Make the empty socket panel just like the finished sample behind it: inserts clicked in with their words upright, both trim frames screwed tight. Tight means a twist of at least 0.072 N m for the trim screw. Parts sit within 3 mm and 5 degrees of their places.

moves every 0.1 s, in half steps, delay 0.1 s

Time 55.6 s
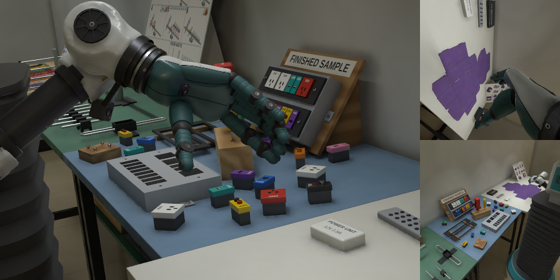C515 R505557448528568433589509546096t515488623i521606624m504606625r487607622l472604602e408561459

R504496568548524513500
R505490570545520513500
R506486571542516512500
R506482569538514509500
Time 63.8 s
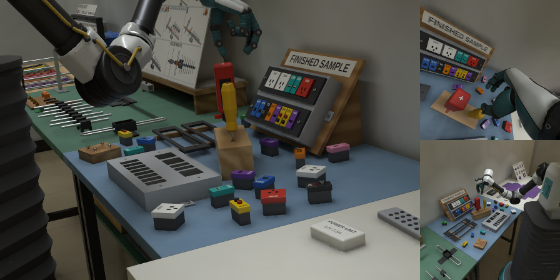C515 R517549624499600500600501495036t515521625i524572626m506572625r490540566l479539560e454547572

R576536412499576498500t500502500i500499500m501499500r500501500l500501500
R555556397499576498500l500500501
R537570387499574498500m500502500l500500501
R530576379499574498500i500501500
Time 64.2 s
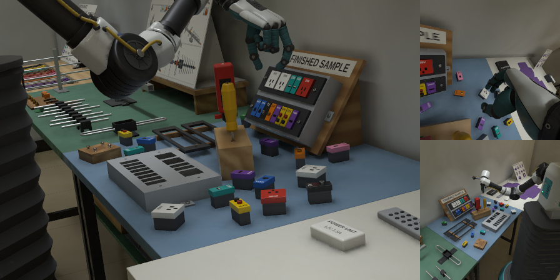C515 R530560604500600500584500445033t515523624i524571626m507571625r490541566l479539560e460543561

R530574379500572500500
R530576379500574500500
R530576379500574500500
R530578379497574499500
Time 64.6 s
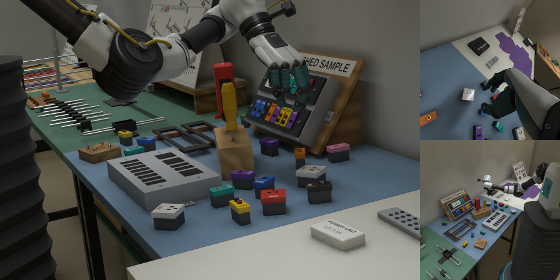C515 R536574582500600501551501414033t515523624i524571625m506571625r490541566l479539560e463541551

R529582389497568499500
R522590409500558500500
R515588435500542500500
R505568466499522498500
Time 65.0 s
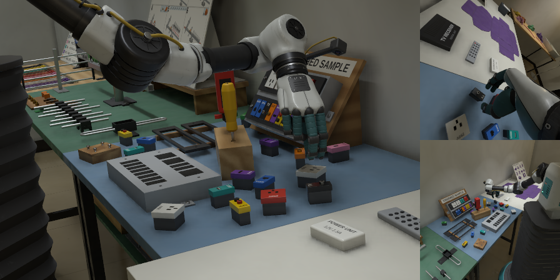C515 R542593561499600500509501400033t515523624i524571625m506571625r490541566l479539560e467537549

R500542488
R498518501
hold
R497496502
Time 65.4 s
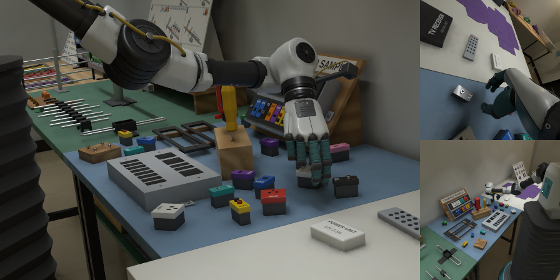C515 R543601558500600500503500400033t515523624i524571625m506571625r490541566l479539560e467537556

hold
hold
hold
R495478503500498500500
